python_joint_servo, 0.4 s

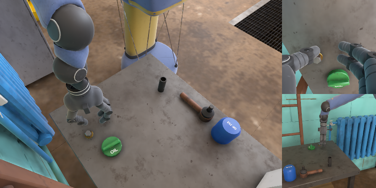R joints 0 118 -23 100 -61 22 31, 516 -825 804, 3 0 -100, 34 94 1, 38, tips 0 -31 177, 15 29 178, -15 29 178. Torso joints 474. Camera 822 -893 1388, -39 39 -83, 66 75 4
arm.servo_j([-0.005, 2.051, -0.398, 1.746, -1.061, 0.390, 0.539])
arm.gripper.move(0.038)
arm.move_thumb(0.000, -0.031, 0.177)
arm.move_index(0.015, 0.029, 0.178)
arm.move_middle(-0.015, 0.029, 0.178)
torso.move(0.474)

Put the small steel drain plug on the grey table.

arm.servo_j([0.056, 2.012, -0.458, 1.699, -0.978, 0.313, 0.498])
arm.move_index(0.015, 0.030, 0.178)
arm.move_middle(-0.015, 0.030, 0.178)
